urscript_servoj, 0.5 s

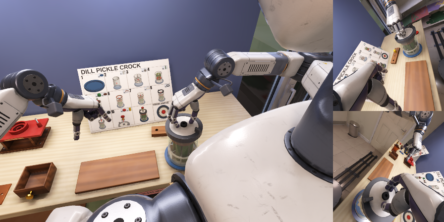R joints 85 42 -81 123 89 -61 3, 411 -25 194, -1 -1 -100, 20 98 -1, 36, tips 15 22 125, 23 73 126, 7 73 125, -10 41 63, -22 40 57. L joints 72 70 -61 109 107 -71 -31, 486 265 217, 0 0 -100, -39 92 0, 69, tips 15 12 123, 15 -101 125, 7 -43 74, -10 -40 66, -22 -39 59. Torso joints 750. Base. Camera 2 203 621, 72 -29 -63, -39 -92 -2
servoj([1.4826, 0.7357, -1.4073, 2.1488, 1.5506, -1.0578, 0.0497]) # right
rq_move(158) # right
set_thumb([0.015, 0.022, 0.125]) # right
set_index([0.023, 0.073, 0.126]) # right
set_middle([0.007, 0.073, 0.125]) # right
set_ring([-0.010, 0.041, 0.063]) # right
set_little([-0.022, 0.040, 0.057]) # right
servoj([1.2489, 1.2233, -1.0560, 1.9004, 1.8614, -1.2422, -0.5422]) # left
rq_move(71) # left
set_thumb([0.015, 0.012, 0.123]) # left
set_index([0.015, -0.101, 0.125]) # left
set_middle([0.007, -0.043, 0.074]) # left
set_ring([-0.010, -0.040, 0.066]) # left
set_little([-0.022, -0.039, 0.059]) # left
set_torso([0.750])
set_base([0.000, 0.000, 0.0000])

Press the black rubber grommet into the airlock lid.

servoj([1.5028, 0.7331, -1.3877, 2.1449, 1.5791, -1.0775, 0.0510]) # right
rq_move(183) # right
set_thumb([0.015, 0.024, 0.124]) # right
set_index([0.024, 0.069, 0.125]) # right
set_middle([0.006, 0.070, 0.125]) # right
set_ring([-0.010, 0.040, 0.065]) # right
set_little([-0.021, 0.039, 0.060]) # right
rq_move(70) # left
set_thumb([0.015, 0.011, 0.123]) # left
set_index([0.016, -0.105, 0.124]) # left
set_middle([0.007, -0.044, 0.073]) # left
set_little([-0.021, -0.039, 0.059]) # left
set_base([0.000, 0.000, 0.0001])
